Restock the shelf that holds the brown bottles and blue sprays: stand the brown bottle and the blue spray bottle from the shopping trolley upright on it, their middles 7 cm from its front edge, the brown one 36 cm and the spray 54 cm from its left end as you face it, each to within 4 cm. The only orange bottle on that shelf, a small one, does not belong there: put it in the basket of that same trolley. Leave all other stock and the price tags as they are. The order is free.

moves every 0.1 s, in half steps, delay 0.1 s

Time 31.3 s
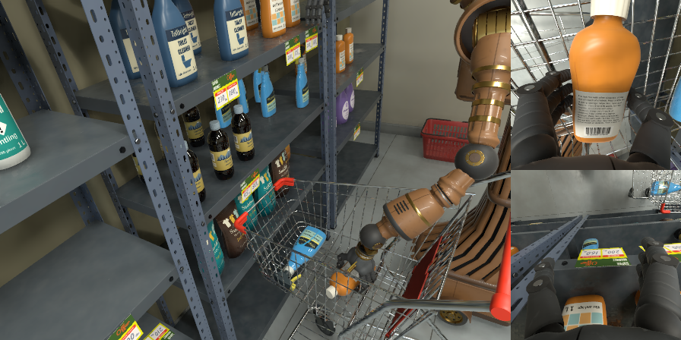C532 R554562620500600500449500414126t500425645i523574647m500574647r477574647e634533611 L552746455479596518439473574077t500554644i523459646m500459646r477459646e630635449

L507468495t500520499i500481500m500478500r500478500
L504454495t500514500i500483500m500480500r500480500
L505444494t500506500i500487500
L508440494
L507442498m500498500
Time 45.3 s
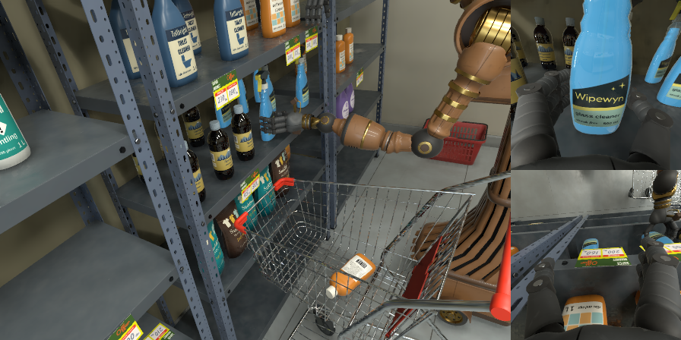C532 R554562620500600500448500414126t500425645i523574647m500574647r477574647e635532611 L493641566407498536536502593080t500555645i523458646m500457646r477456646e622649503

Lt500502500i500498500m500498500r500498500
Lt500503500i500497500m500497500r500497500
Lt500503500i500496500m500496500r500496500
L512498495t500510500i500483500m500486500r500487500
L527494489t500510500i500481500m500483500r500483500
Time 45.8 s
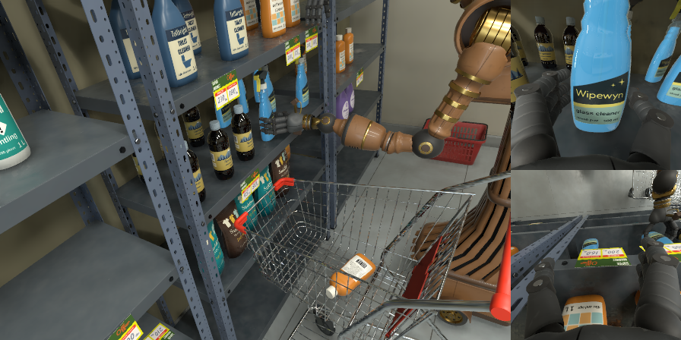C532 R554562620500600500449500414126t500425645i523574647m500574647r477574647e635532611 L493641566407499536536502593089t500559645i523454647m500452647r477452646e622650503

L541494482t500507500r500486500
L551492480t500502500
L563490477r500498500
L572490474
L576492472
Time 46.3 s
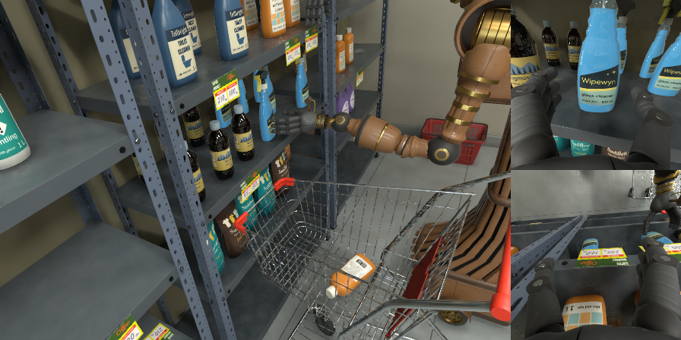C532 R554562620500600500449500414126t500425645i523574647m500574647r477574647e635532611 L507639560407499536536502593111t500566645i523436647m500437647r477436647e632653496

L576492472
Re495510503 L567492473500500500500
R500498500 L551492480
R497504500e497506500 L525498489
R497502500 L505500497t500499500
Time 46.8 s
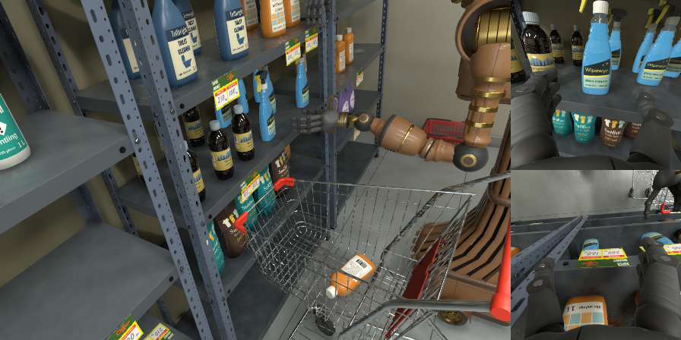C532 R555561620500600500449500414126t500425645i523574647m500574647r477574647e635532611 L525638554407499536536502593112t500566645i523436647m500437647r477436647e647654485

hold
hold
hold
R502498501
hold
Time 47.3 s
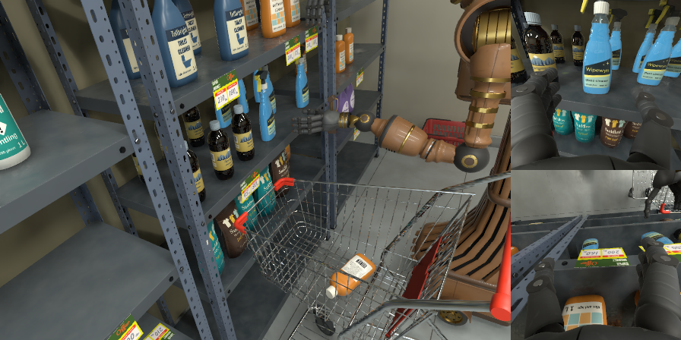C532 R555562620500600500449500414126t500425645i523574647m500574647r477574647e634533611 L524638554407499536536502593111t500565645i523436647m500437647r477436647e648655485

hold
hold
hold
hold
hold
